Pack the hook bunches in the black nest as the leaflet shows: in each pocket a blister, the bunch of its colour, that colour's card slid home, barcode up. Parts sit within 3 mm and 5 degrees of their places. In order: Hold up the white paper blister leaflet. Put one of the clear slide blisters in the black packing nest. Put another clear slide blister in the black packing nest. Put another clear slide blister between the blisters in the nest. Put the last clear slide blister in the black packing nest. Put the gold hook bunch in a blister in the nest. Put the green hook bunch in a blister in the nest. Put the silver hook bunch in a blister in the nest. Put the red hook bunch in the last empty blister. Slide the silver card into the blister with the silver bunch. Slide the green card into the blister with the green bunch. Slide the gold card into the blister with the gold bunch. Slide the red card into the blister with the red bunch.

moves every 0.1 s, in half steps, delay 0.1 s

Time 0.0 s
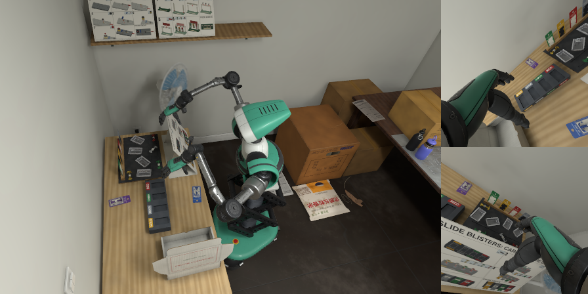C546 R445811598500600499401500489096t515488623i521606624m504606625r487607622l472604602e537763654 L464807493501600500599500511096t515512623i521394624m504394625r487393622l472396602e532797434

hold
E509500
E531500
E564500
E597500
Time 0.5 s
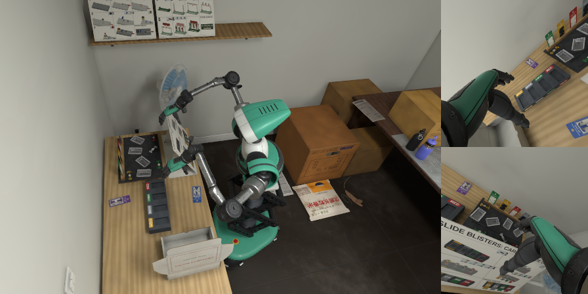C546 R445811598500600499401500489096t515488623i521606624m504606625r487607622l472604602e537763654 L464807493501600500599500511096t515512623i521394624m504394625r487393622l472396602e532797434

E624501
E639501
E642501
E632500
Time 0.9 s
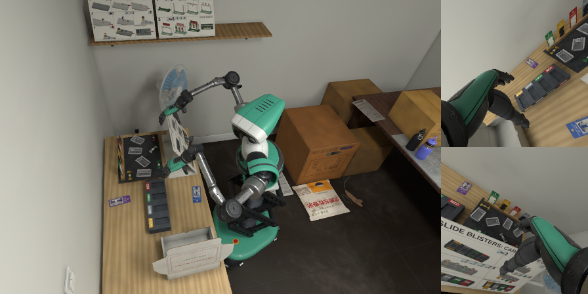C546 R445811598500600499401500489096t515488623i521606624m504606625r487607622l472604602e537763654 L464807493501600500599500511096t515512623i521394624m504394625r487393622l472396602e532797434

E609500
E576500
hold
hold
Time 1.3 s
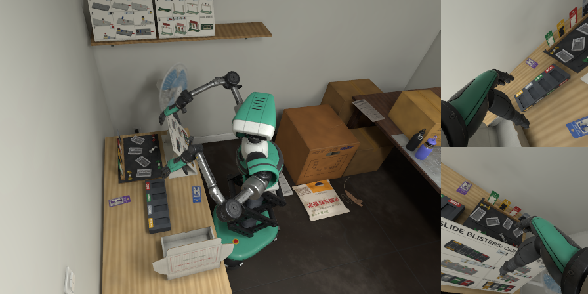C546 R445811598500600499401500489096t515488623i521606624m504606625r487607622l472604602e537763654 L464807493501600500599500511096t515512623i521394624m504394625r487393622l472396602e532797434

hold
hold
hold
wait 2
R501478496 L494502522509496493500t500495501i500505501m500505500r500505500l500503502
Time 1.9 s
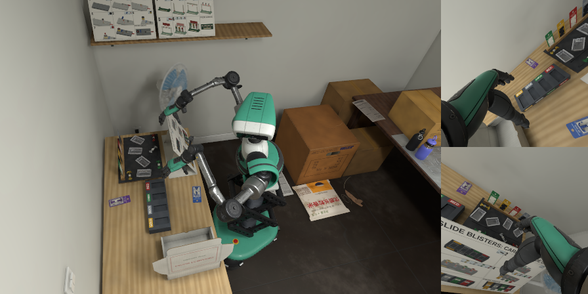C546 R445811598500600499401500489096t515488623i521606624m504606625r487607622l472604602e537763654 L464807493501600500599500511096t515512623i521394624m504394625r487393622l472396602e532797434

R501454487 L486506545521490486500t500490501i500510501m500511500r500511500l500508504
R502436477 L478508562532486479500t500489501i500512501m500512500r500512500l500509505
R503426466 L474510571538482473500t500487500i500512500m500512500r500512500l501508504
R505422451 L472512578543480469500t500488500i500511500m500512500r500512500l501507503
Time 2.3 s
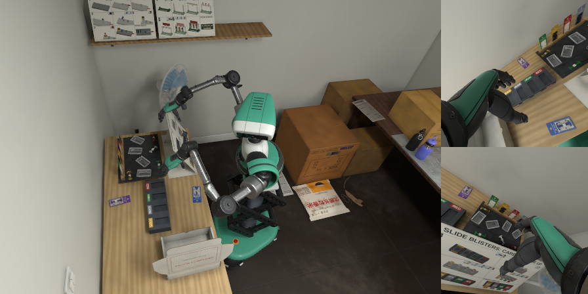C546 R445801594500600499401500489096t515488623i521606624m504606625r487607622l472604602e536760651 L461808505512598518597485518081t515501624i521406626m504405625r488405622l472404606e526797439

R506426440e484470459 L470514581547478468500t500488500i500511500m500512500r500512500l501509502
R506436438e474484466 L474514578544480471500t500487500i500511500m500512500r500512500l500512501
R505448443e469496471 L476512573537484475500t500499500i500503500m500504500r500506500l500508500
R506462453e473500476 L482508561524488483500t500492500i500503500m500501500r500505500l499506500
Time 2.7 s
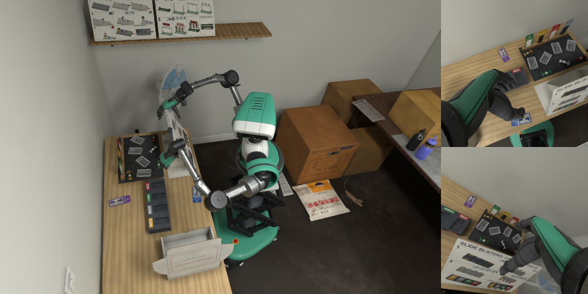C546 R447786581500600499401500489096t515488623i521606624m504606625r487607622l472604602e533754643 L456810523528582551587456522051t515486624i521420626m504420625r488420622l473417609e517801449

R505476465e479504483 L486506547514492492500t499500500i500502500m500502500r500502500l500502500
R503486481e487502491 L495502526t500497500i500505500m500505500r500504500l500504500
L500502508502500499500t500497500i500505500m500505500
Lt501492499i500504499m500501499
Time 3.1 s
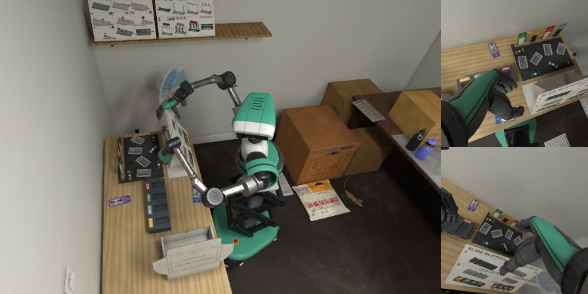C546 R447781575500600499401500489096t515488623i521606624m504606625r487607622l472604602e529754639 L453811532530575559583449522046t515484625i521423626m504423625r488424622l473422609e513803455

Lt501480496i500510498m500504499
Lt500499500i500501500m500501500
L500498500t499505501i500498501 B501494500
L500498500i500495501 B503483500
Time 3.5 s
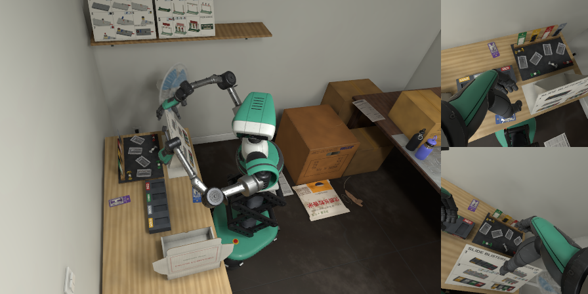C546 R447781575500600499401500489096t515488623i521606624m504606625r487607622l472604602e529754639 L453811532531574560583449521031t515474623i521429625m504426625r488425622l473423609e513803455

B506472500
B507461500
B509452500
B510445500
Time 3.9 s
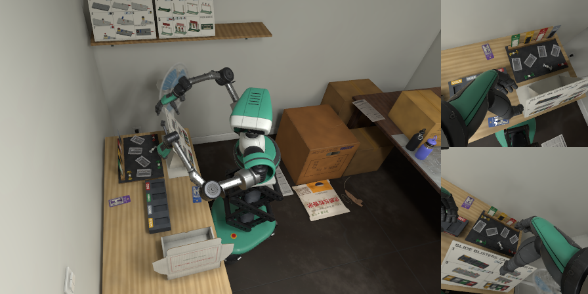C546 R443781588500600500401500489096t515488623i521606624m504606625r487607622l472604602e525754650 L449811545530574560583449521039t515480624i521426625m504426625r488425622l473423609e510803467

B511441500
B512438500
B512438500
B511440500
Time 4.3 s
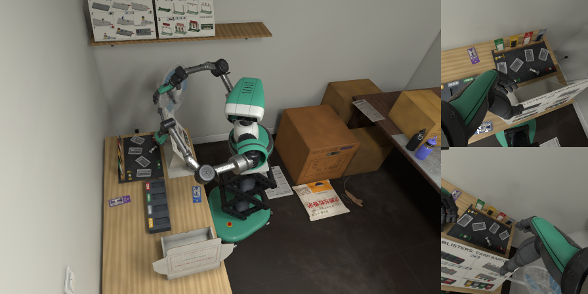C546 R436781614500600499401500489096t515488623i521606624m504606625r487607622l472604602e518754675 L441811571530574559583449521040t515480624i521426625m504426625r488425622l473423609e502803491

B510444499
B509451499
B508461500
B506471500
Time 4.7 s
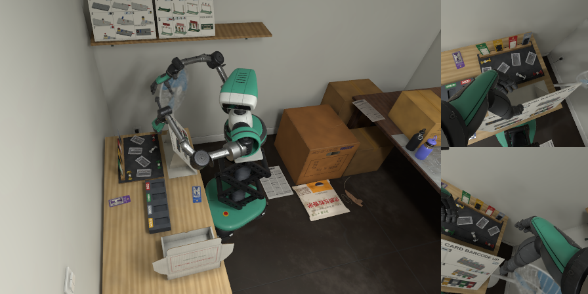C546 R429782638500600499401500489096t515488623i521606624m504606625r487607622l472604602e511754699 L434811594531575559583449521040t515480624i521426625m504426625r488425622l473423609e495803515

B503482500
hold
hold
hold
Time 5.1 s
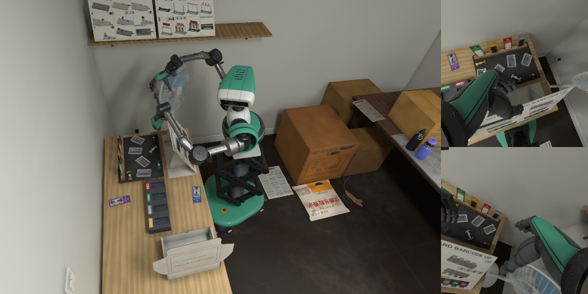C546 R427782644500600499401500489096t515488623i521606624m504606625r487607622l472604602e508754707 L432811600531575559583449521040t515480624i521426625m504426625r488425622l473423609e492803523

hold
hold
hold
hold
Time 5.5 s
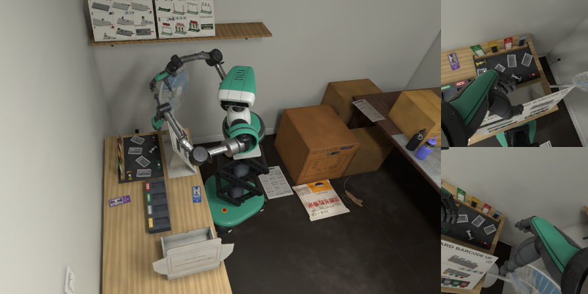C546 R427782643500600499401500489096t515488623i521606624m504606625r487607622l472604602e508754707 L432811600531574559583449521040t515480624i521426625m504426625r488425622l473423609e492803523

hold
hold
hold
E496501
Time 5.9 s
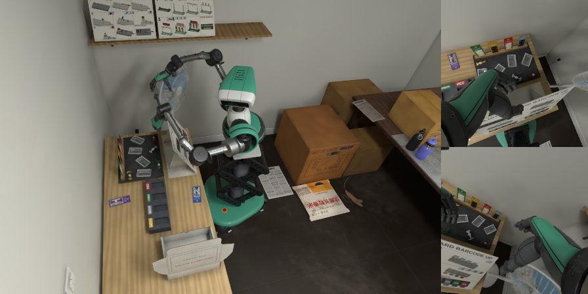C546 R427781643500600499401500489096t515488623i521606624m504606625r487607622l472604602e508754707 L433811599531574559583449521040t515480624i521426625m504426625r488425622l473423609e492803523

E477502
E447505
E412509
E385512
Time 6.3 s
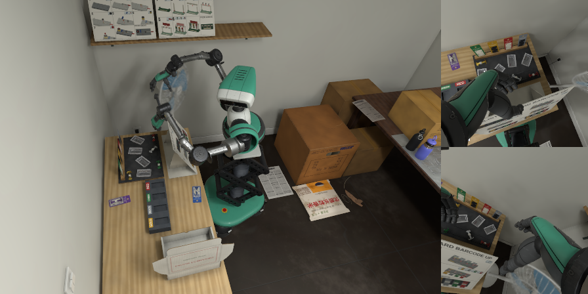C546 R427781643500600499401500489096t515488623i521606624m504606625r487607622l472604602e508754707 L433811600531574559583449521040t515480624i521426625m504426625r488425622l473423609e492803523

E372513
E375513
E393511
E425508
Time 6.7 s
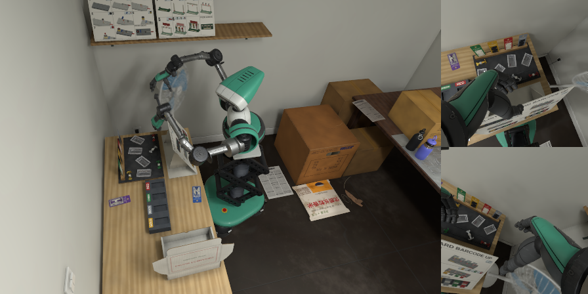C546 R427781643500600499401500489096t515488623i521606624m504606625r487607622l472604602e508754707 L433811599531574559583449521040t515480624i521426625m504426625r488425622l473423609e492803523

hold
hold
hold
hold
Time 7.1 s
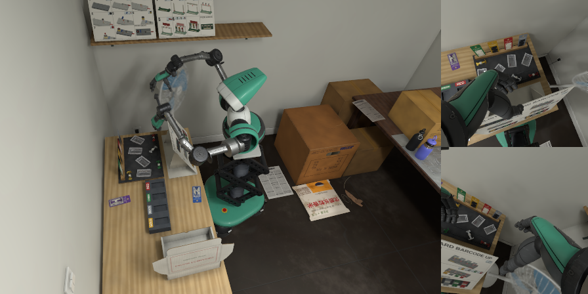C546 R427781643500600499401500489096t515488623i521606624m504606625r487607622l472604602e508754707 L433811599531574559583449521040t515480624i521426625m504426625r488425622l473423609e492803523

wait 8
L505502504
L509508509
L517526510
L524540509
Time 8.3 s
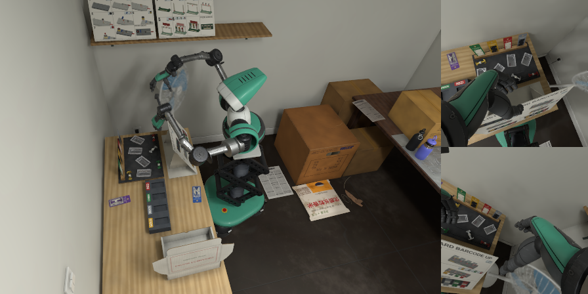C546 R427781643500600499401500489096t515488623i521606624m504606625r487607622l472604602e508754707 L433812600531574559583449521040t515480624i521426625m504426625r488425622l473423609e492804523

L530548507
L530548507
L528546507
L526544506
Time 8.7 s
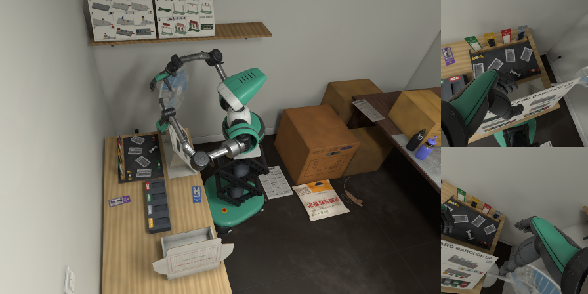C546 R427781643500600499401500489096t515488623i521606624m504606625r487607622l472604602e508754707 L439822602530575559583449521040t515480624i521426625m504426625r488425622l473423609e495810519

L522536506
L516524503
L508512502
hold
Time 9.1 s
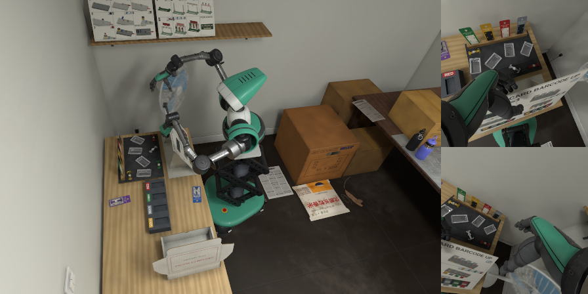C546 R427781643500600499401500489096t515488623i521606624m504606625r487607622l472604602e508754707 L444830603530575559583449522040t515480624i521426625m504426625r488425622l473423609e497814516

hold
L502500501t500494500i500505500m500505500r500505500l500505500
hold
Li500505500m500505500r500505500l500505500
Lt500495500i500505500m500505500r500505500l500505500
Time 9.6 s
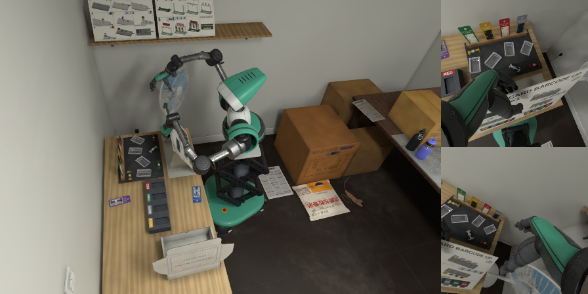C546 R427781643500600499401500489096t515488623i521606624m504606625r487607622l472604602e508754707 L444830603530575559583449521032t515476624i521429625m504429625r488429622l473426609e497814516

Lt500496500i500505500m500505500r500505500l500505500
Lt500496500i500505500m500505500r500505500l500505500
Lt500496500i500505500m500505500r500505500l500505500
Lt500496500i500505500m500505500r500505500l500505500
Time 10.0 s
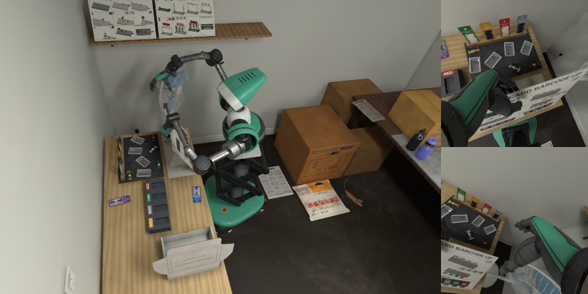C546 R427781643500600499401500489096t515488623i521606624m504606625r487607622l472604602e508754707 L444830603530575559583449521022t515472624i521435625m504434625r488434622l472432609e497814516

Lt500496500i500506500m500505500r500505500l500505500
Lt500495500i500506500m500505500r500505500l500505500
Lt500495500i500506500m500505500r500505500l500505500
Lt500495500i500506500m500505500r500505500l500505500
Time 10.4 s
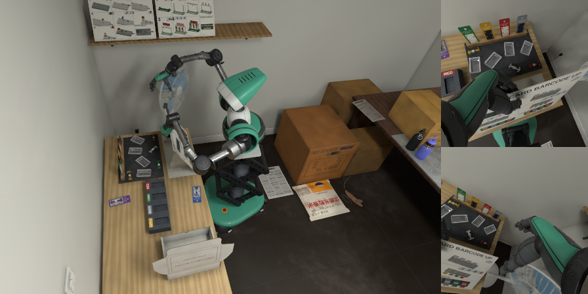C546 R427781643500600499401500489096t515488623i521606624m504606625r487607622l472604602e508754707 L444830603530575559583449521010t515466625i521442626m504441625r488441622l472439609e497814516

Lt500495500i500506500m500505500r500505500l500505500
Lt500495500m500505500r500505500l500505500
Lt500495498i500505498m500501499r500507500l500507500
Lt502483493i499510495m500503497r500505499
